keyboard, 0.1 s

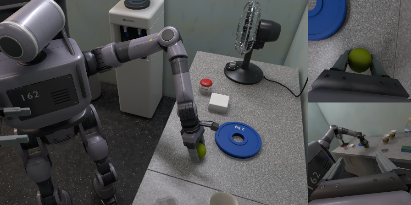R -398 608 558, 96 15 24, 22 12 -97, 94. L 173 865 645, 28 95 -17, -48 -2 -88, 60. Camera 888, 0 68 73, 100 0 0

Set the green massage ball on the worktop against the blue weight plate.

L> r3 w1 x5
